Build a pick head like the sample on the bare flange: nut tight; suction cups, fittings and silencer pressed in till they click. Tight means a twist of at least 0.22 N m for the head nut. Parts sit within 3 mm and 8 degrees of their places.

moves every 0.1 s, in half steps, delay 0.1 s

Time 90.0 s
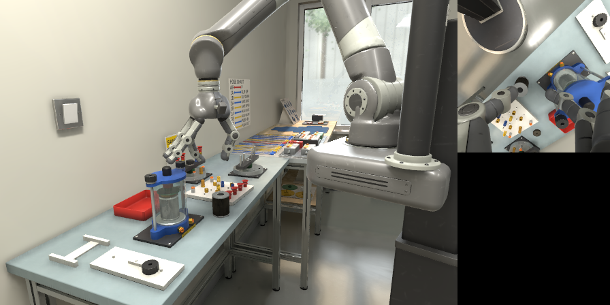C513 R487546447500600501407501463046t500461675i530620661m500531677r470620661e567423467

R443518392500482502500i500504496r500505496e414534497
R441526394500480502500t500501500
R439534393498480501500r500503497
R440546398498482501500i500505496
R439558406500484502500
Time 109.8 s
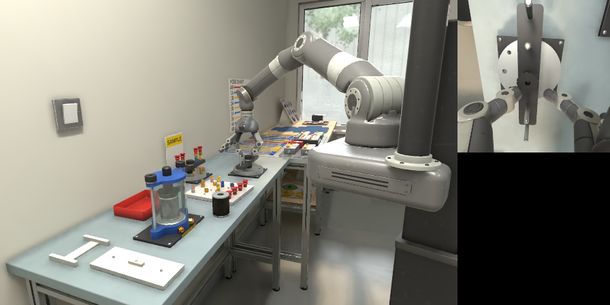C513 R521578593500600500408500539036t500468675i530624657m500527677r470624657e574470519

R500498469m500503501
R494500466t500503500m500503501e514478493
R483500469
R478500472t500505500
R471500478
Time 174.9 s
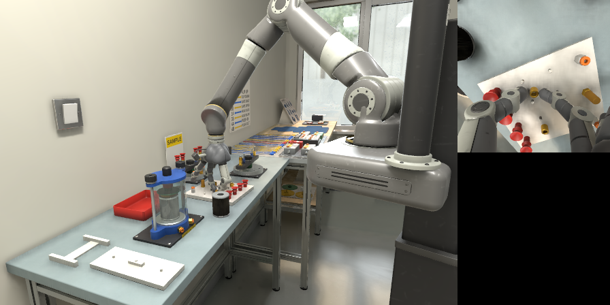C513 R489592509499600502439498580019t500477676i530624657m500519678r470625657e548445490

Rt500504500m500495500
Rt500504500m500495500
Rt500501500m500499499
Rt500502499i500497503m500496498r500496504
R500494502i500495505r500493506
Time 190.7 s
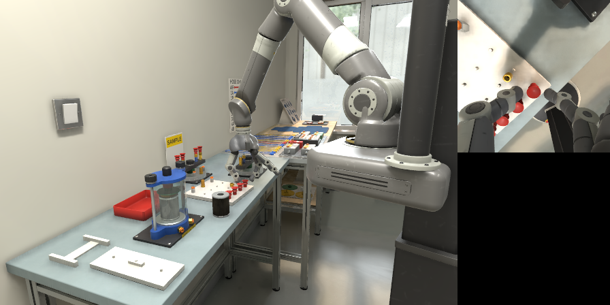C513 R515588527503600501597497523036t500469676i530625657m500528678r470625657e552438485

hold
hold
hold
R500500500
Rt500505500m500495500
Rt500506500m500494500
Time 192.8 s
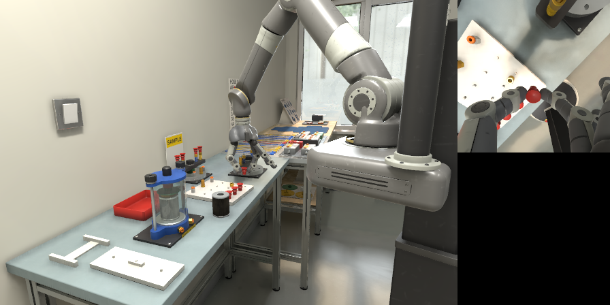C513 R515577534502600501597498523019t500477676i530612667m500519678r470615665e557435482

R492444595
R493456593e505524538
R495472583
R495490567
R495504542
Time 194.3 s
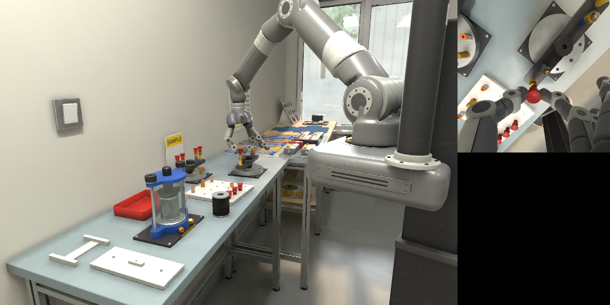C513 R513567564502600501597497523016t500479675i530608669m500518678r470613667e557444494

R500514500i500492505r500497502
R500516500i500493504r500495503
R500520500
R500524500r500495503
R502524500i500498500r500495503
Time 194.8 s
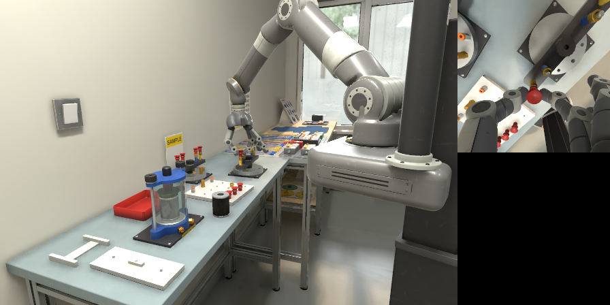C513 R512569564502600502597498523015t500480674i530598675m500518677r470606671e556445495

R502518500
R502516500i500498501r500497502
R502510500
R502504500
R502500500
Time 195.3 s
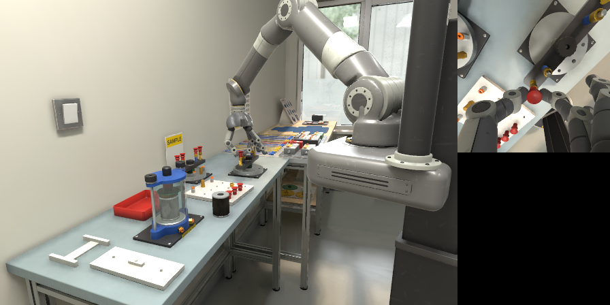C513 R512570564502600502597498523015t500480674i530595676m500518677r470602674e556445495

R502496500r500501499
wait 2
Rt500522490m500465482r500499500
Rt500508497m500487495
Rt500499500m500501500r500500501
Rt500498500m500502500
Rt500497500m500503500
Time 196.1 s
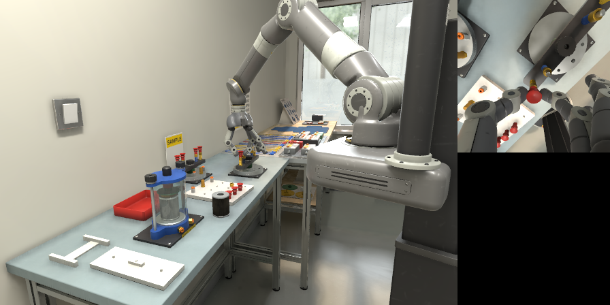C513 R513569564502600501597497523019t500478675i530595677m500520678r470603673e556445495

Rt500497500m500503500r500499500
Rt500490500i500515492m500509500r500506496
Ri500517491r500516489
Rt500494501i500516490r500516489
Ri500513491r500512491
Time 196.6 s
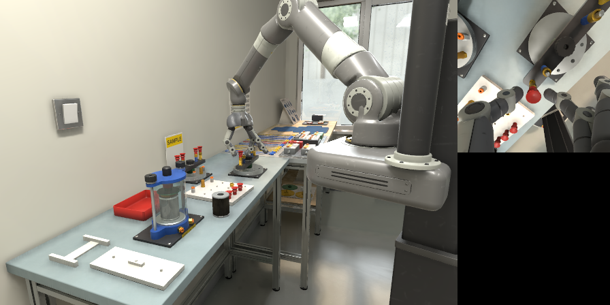C513 R513569564502600501597497523037t500469675i530609669m500529678r470609669e556445495

R500496500i500511492r500511491
R500480500i500510491r500509492
R499462498i500506495r500507494
R494462482500504500500
R491474465498510500500i500503497
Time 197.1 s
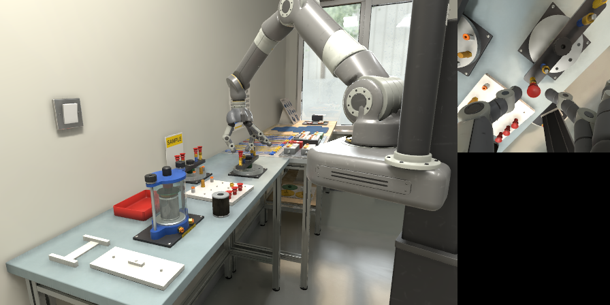C513 R512564564502600502597498523039t500468676i530621661m500530678r470624658e557443494

R480500435498520500500i500503497
R471526410500528500500i500503497e485480463
R469548397500530500500e478488465
R469562397500530500500e469496469
R473566413498526500500i500505496
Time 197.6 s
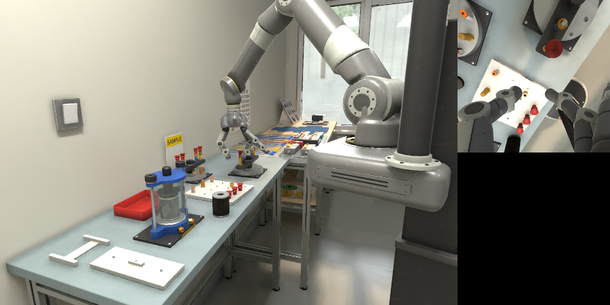C513 R506569542502600501600498500039t500468676i530621660m500530678r470625657e554437484

R481564431498520500500
R490550458500512500500i500503497
R495534480
R498516493500502500500
hold
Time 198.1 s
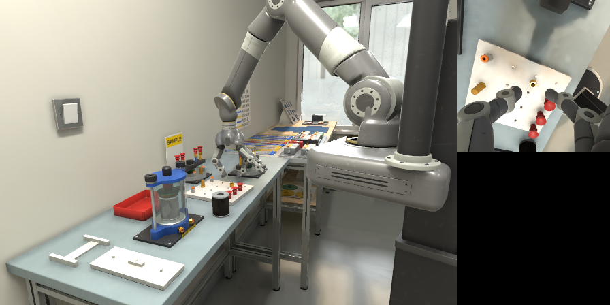C513 R502583529503600500599497487039t500468676i530625657m500530678r470625657e546440481

hold
hold
R500512500t500505500m500496500
R500524500t500506500m500495500
R500532500m500495500
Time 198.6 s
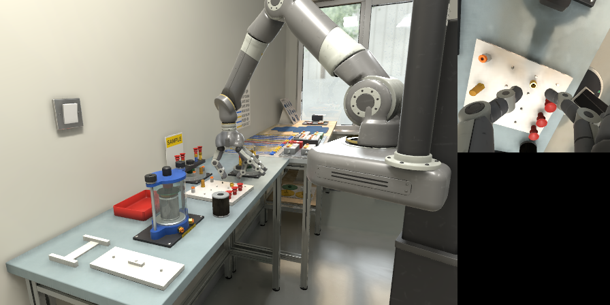C513 R502585529503600500599497486036t500470676i530625656m500528678r470625657e545441482

R500534500t500504499i500499501m500495499r500499501
R502528500t500509497i500494505m500487496r500495504
R500518500t500501500i500500501m500499500r500500499
R500508500i500501499r500501499
Rm500506502
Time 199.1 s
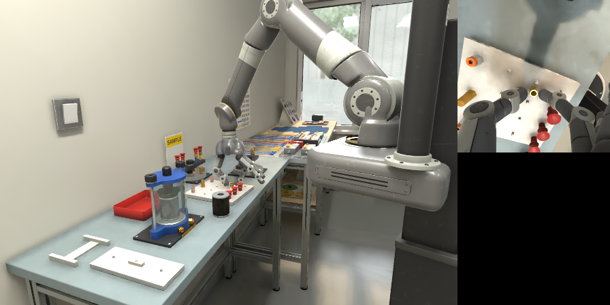C513 R502592529503600500599497486020t500477675i530622659m500520677r470622659e542445485

Rt500497501
Rt500496501
Rt500502501m500496500
Rt500503501
Rt500504500m500495500
Rt500505500m500495500
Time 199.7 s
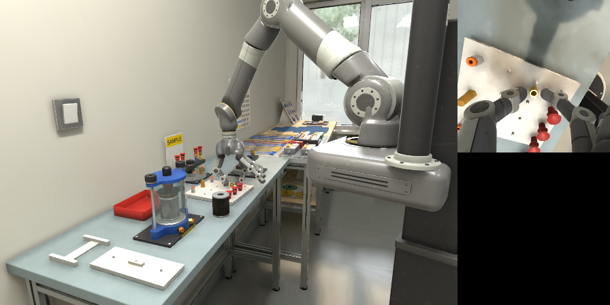C513 R502592529502600500599498486021t500477676i530624657m500521678r470624657e542445485

Rt500505500m500495500
Rt500505500m500495500
Rt500501500m500499500
Rt500502499i500498502m500496498r500497502
R502500500i500494505r500493505
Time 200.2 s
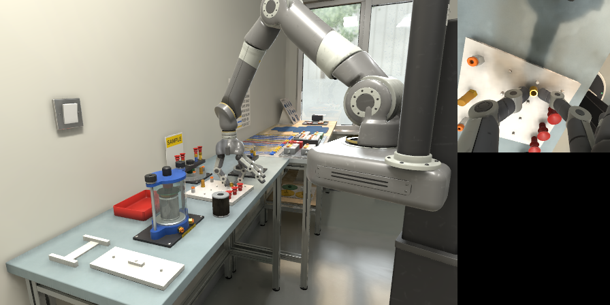C513 R502591529502600500599498486013t500481676i530624657m500517679r470624657e542445485

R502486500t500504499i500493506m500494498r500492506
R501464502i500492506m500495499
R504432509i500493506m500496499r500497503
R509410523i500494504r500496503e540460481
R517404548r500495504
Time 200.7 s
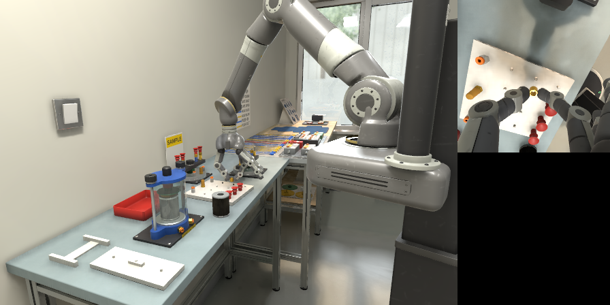C513 R502584530502600500599498486012t500481676i530616664m500516678r470616664e545440482

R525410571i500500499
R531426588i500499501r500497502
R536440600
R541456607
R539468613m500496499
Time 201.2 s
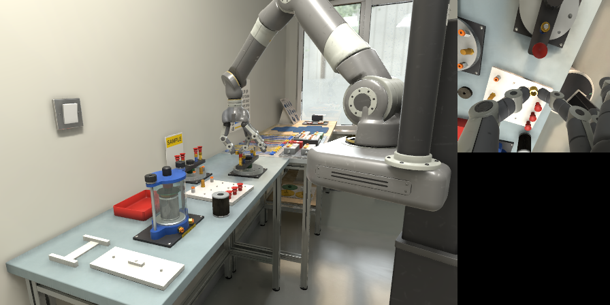C513 R510561550503600500599497486010t500482676i530612667m500515678r470611668e555436483

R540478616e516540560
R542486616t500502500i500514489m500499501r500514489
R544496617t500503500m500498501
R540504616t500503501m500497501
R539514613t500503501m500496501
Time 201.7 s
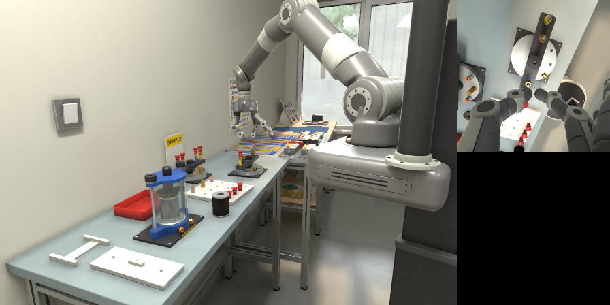C513 R521555581503600499599497486003t500485675i530621660m500511678r470620660e558448499

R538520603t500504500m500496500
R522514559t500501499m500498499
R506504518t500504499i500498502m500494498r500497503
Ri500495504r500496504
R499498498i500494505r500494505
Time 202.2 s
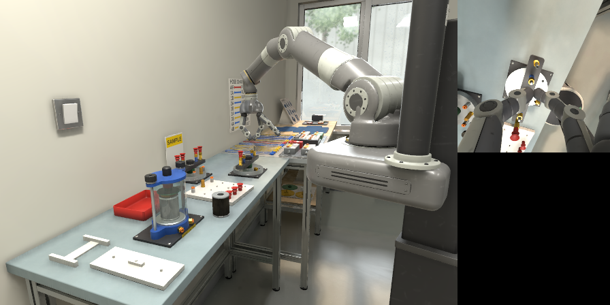C513 R528559602503600499599497486000t500488676i530624658m500508678r470624657e559465512

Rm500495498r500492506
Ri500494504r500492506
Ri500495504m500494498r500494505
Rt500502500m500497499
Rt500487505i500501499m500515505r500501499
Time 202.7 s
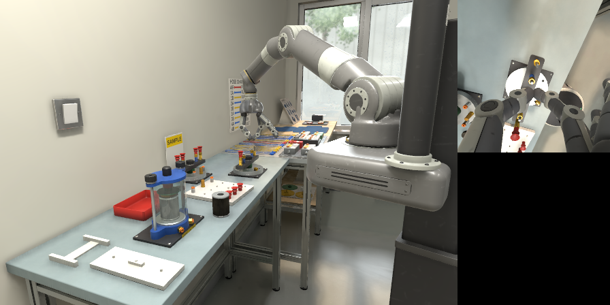C513 R528558601503600500599497486000t500488676i530615665m500508679r470614666e559464512

Rt500456509i500505496m500539508r500506495
Rt500436504i500509493m500571502r500511491
Rt500439497i500509493m500558498r500510492
Rt500461494m500538494
Rt500475493m500522493
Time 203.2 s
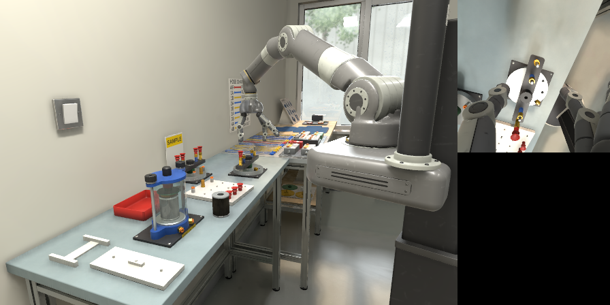C513 R528558601503600500599497486111t500434684i530623659m500569685r470622659e559464512

Rt500485495
Rt500489496
Rt500501498m500496499
R500496500t500509499m500489500
R500494500m500489500
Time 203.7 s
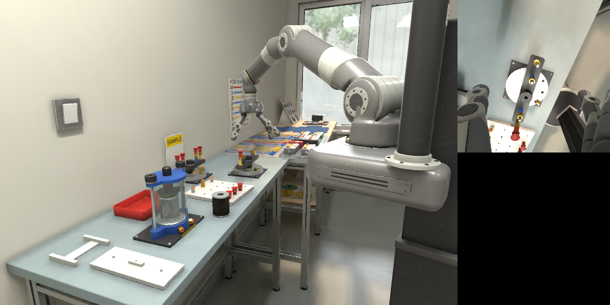C513 R528558601503600500599497486152t500410677i530624658m500588679r470624657e559464512

R500490500t500509498m500490499
R500488500t500507499m500490499
R500486500t500507499m500489499
R500486498t500507500m500488500
R500486498t500507500m500487500
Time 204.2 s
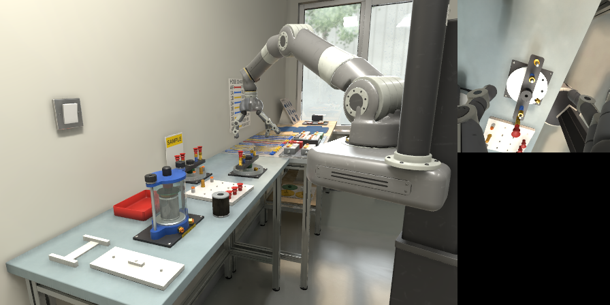C513 R528556602503600500599497486122t500424676i530624658m500569678r470624657e560463512

R502488500t500508500m500487500
R502490500t500508500m500488500
R504492499500498500500t500509500m500488499
R505492497t500509500m500488493
R507492496502496500500t500510500m500488489
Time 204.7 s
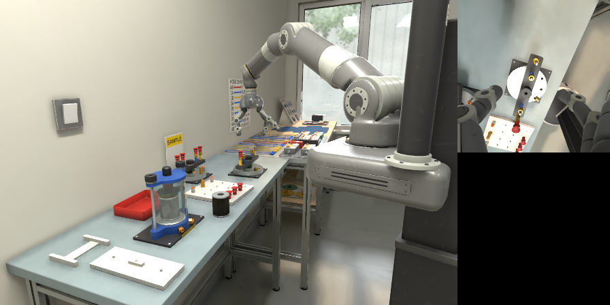C513 R529553601503600500599497487093t500434676i530624658m500551678r470624657e560462511

R509494496502494500500t500510499m500487484
R512496495502494499500t500510500m500489489
R514500493502494499500t500509499m500490494
R517502490504492501500t500512491m500491498
R521502491504490501500t500512487m500494499
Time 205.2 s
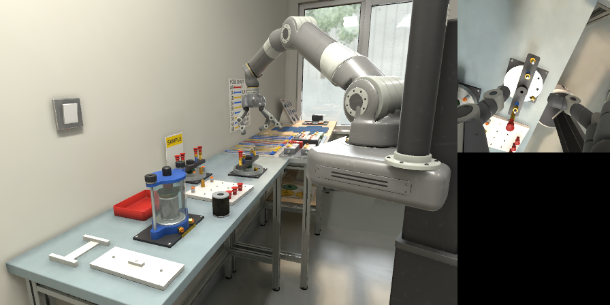C513 R531551600503600502600497492060t500448676i530624658m500531661r470624657e562457509

R523502489504488499500t500512484m500494500
R522508487506486500500t500511489
R520510485506486501500t500509494
R520510485506486501500t500507498
R522514485506484500500t500506500
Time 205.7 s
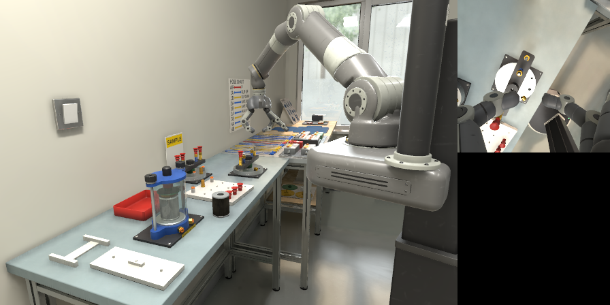C513 R537553597502600507600498504033t500467658i530624658m500523660r470624657e566450504

R519514484506484500500t500505501
R517516484508484502500t500503500m500498499
R515516483508484502500t500501500m500500499
R515516483506482501500m500499499
R509516482506482501500t500502500m500501500
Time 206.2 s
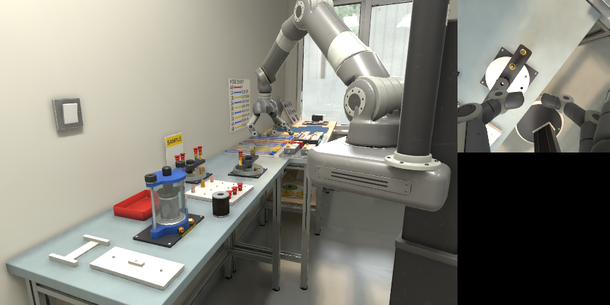C513 R542557593499599514598498519025t500473658i530624658m500521660r470624657e570443500

R507518481508484502500
R506518483507484504500t500502500
R504520483505484503500
R502520484505484503500
R498522483505484503500
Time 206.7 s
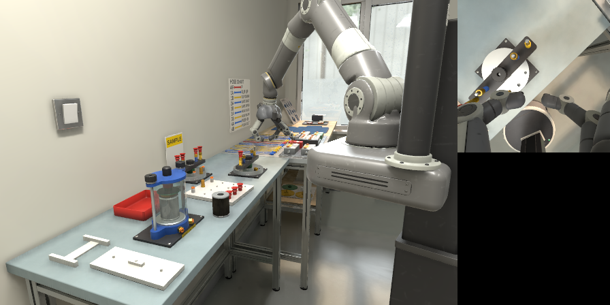C513 R544563588494598520594499535024t500475658i530624658m500522660r470624657e575439497

R494522482505482503500
R494522482507482504500
R490522481507484504500
R490522481505484503500
R486524482505484505500
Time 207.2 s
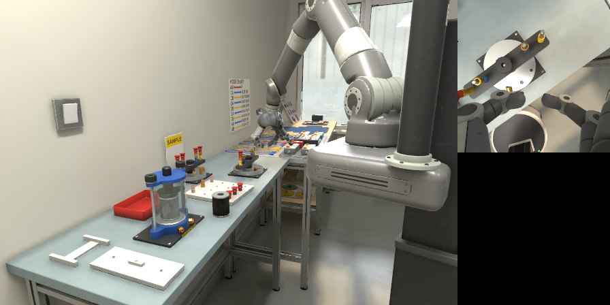C513 R543569583488596524587499550024t500475658i530624658m500522660r470624657e579438497

R486524484505484505500
R484522483505484503500
R483522485505486503500
R483522485505488505500
R483520487503488505500
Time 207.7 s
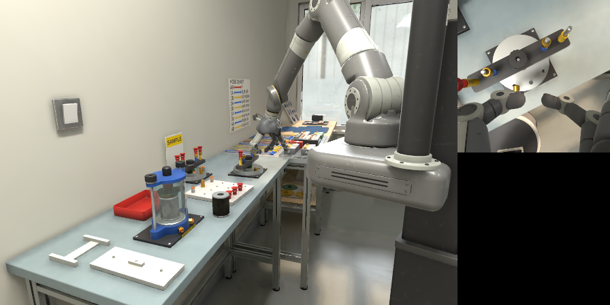C513 R539574579481595526579499561024t500475658i530624658m500522660r470624657e582439499

R486518490503490503500
R484518490503490503500
R486516490501492502500
R488514491501492502500
R489514493501494502500
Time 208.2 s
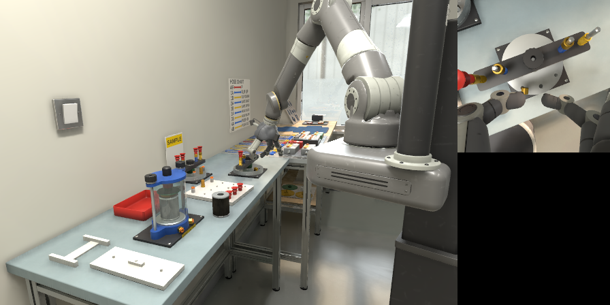C513 R534580576475593527572499569024t500475658i530624658m500522660r470624657e584442501

R491514494501494502500
R491512494501496502500
R493512496501496502500
R493510496
R497508497
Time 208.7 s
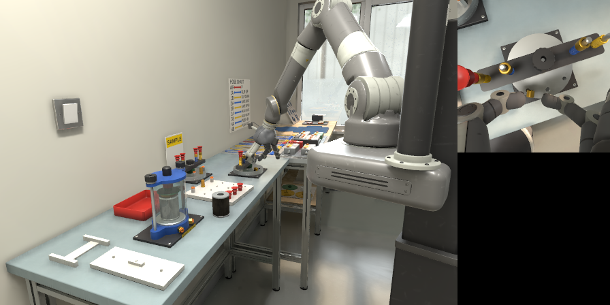C513 R531584574472592527568500573024t500475658i530624658m500522660r470624657e585444504

R499506498500498500500
R498506500
hold
R500504500
hold
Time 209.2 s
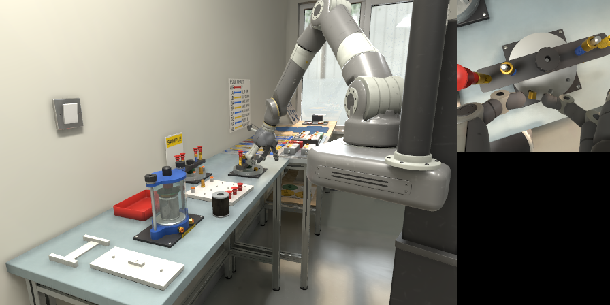C513 R530585574471592526567500574024t500475658i530624658m500522660r470624657e585445505

hold
hold
R498510500
R498520500
R500528500500502500500
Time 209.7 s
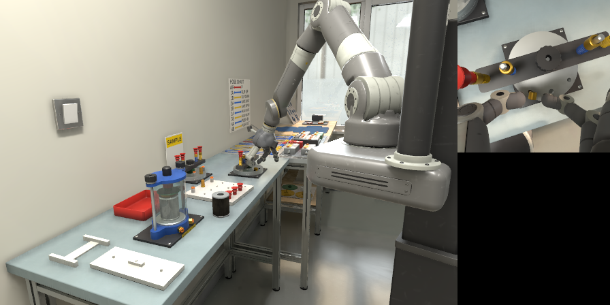C513 R530587574471592526567500574024t500475658i530624658m500522660r470624657e585446505

R500528500
R498522500
R500514500
R500506500
R500502500
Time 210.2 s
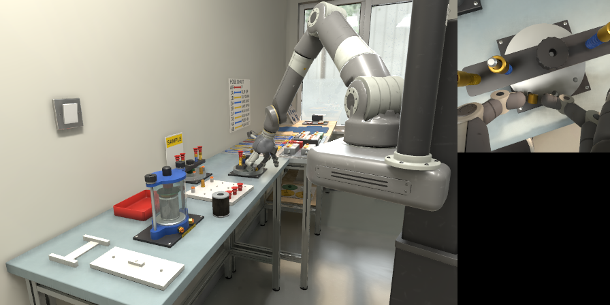C513 R530593574472592526568500574024t500475658i530624658m500522660r470624657e584449508

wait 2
Rt500505500m500496500
hold
Rm500495500
Rt500503500m500495500
Rt500503500m500496500
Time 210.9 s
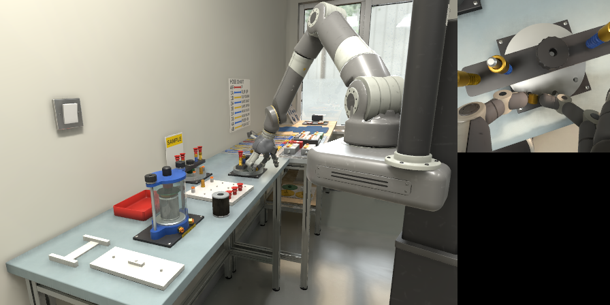C513 R530593574472592526568500574016t500479658i530624658m500518660r470624657e583450509

Rt500503500m500495500
Rt500499500m500499500
Rt500500499i500499501m500497498r500498502
Rt500501498i500494505m500496497r500493506
Rt500503499i500492507m500495498
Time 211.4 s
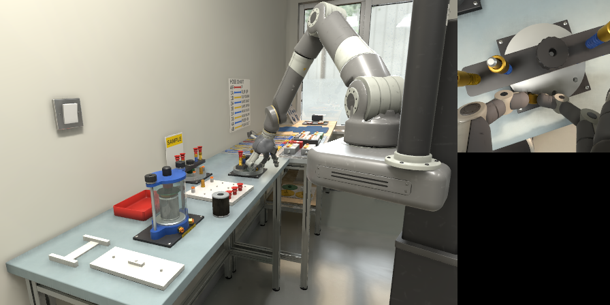C513 R530593574472592526568500574012t500480658i530624658m500515660r470624658e583450509

R500494500i500491507r500492506
R500484500t500502500m500498500r500492506
R500478500i500497502r500493505
R500478500t500502500i500498501m500498500r500494504
R500484500i500498501r500497502
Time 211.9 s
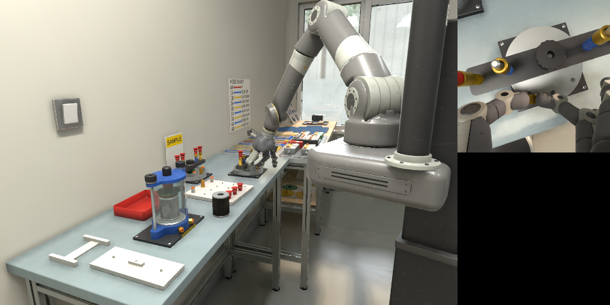C513 R530591574472592527568500574009t500481657i530613666m500513659r470612667e584448507

R500492498i500498501
Rt500502499i500498501m500497499
Rr500501499
hold
R500490502
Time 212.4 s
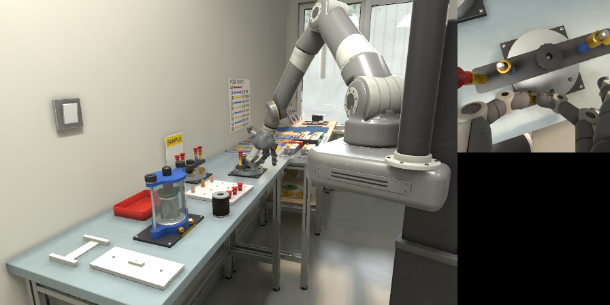C513 R530588574472592526568500574008t500482658i530610668m500513660r470610669e584446506

R500472502
R499448506497494495500e513478481
R498428514489484487500e509480482
R500428525483476477500
R498442532481468470500
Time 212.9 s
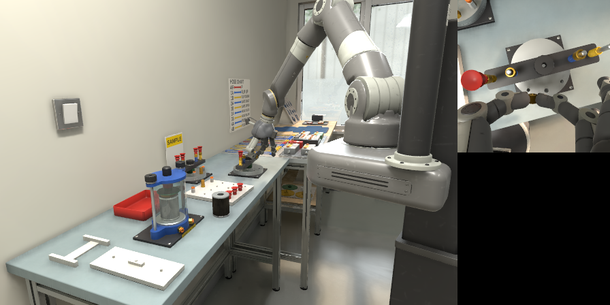C513 R530576576476595520562499579008t500482658i530610668m500513660r470610668e586442502

R499456537480464466500t500503499m500496498r500499501e443532520
R498466539480462458500i500498501r500498502e412546523
R494470540481458454500i500496503m500495497r500495503e395562525
R491478541484454448500t500504498i500494504e396578527
R493486542489454446500i500494504r500496502
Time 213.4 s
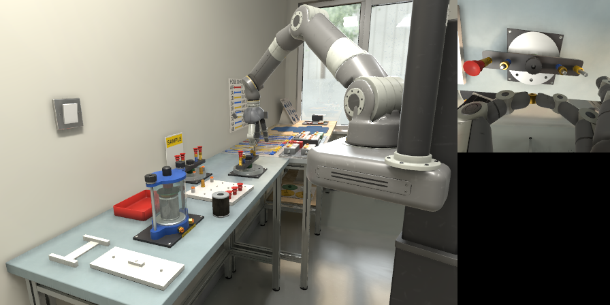C513 R530566585504600501533498594008t500482658i530608669m500513660r470609669e569451507

R496492540496454445500i500495503r500495503
R494496538499452446500
R495500536504452445500
R495504536508452444500
R497506536514452446500i500498501r500498500
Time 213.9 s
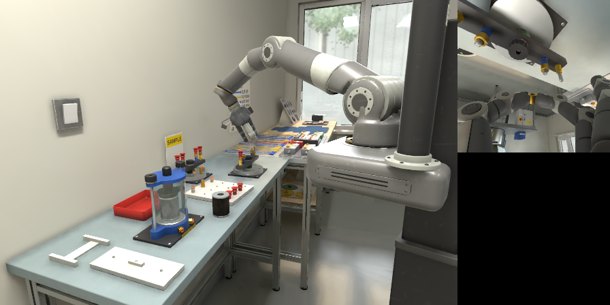C513 R530563597553584511484497599008t500482658i530602673m500513660r470601673e545473509

R497510536517452449500
R499516535521452452500
R500520533524452455500
R501522527525458461500
R500524523522466471500
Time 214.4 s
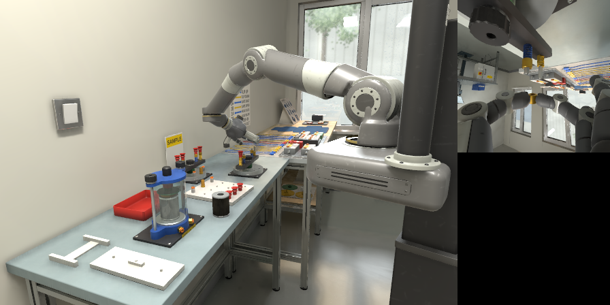C513 R531566607570550551443497582008t500482658i530601674m500513660r470600673e530481501

R500524516516476479500
R500522508509484488500
R501514504t500503499m500495498r500501500
Rt500502499i500503498m500496499r500504498
R500500500500500498500i500506496r500507497
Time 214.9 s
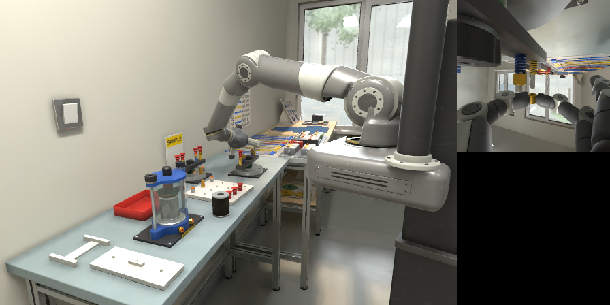C513 R531571610567535566430497572008t500482658i530601674m500513660r470600673e523486497

Ri500507496r500507496
Ri500506496r500506497
R500502500
R502508500
R502516500
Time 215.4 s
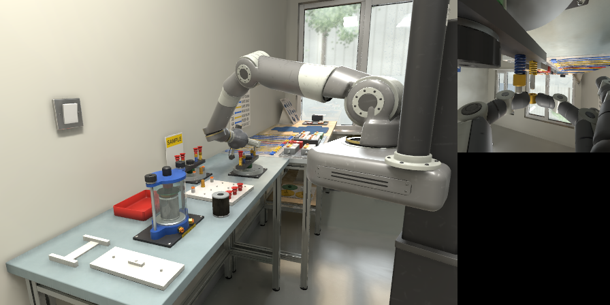C513 R531571610567534566430498572008t500482658i530608669m500513661r470609669e523486497

R500524500i500502499m500496498r500501499
R500528500
R500528500e504518509
R500520500
R500512500
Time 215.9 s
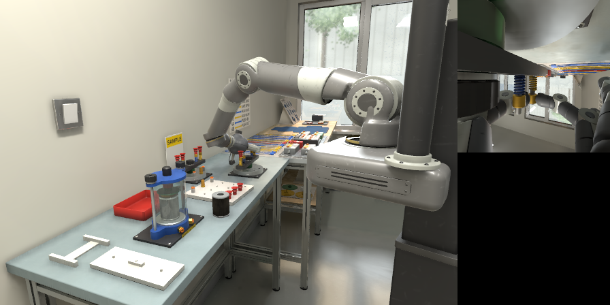C513 R531578611567534566430498572008t500482658i530611667m500513661r470610668e523491499

hold
hold
hold
Rt500501499m500498499
Rt500500501m500499500
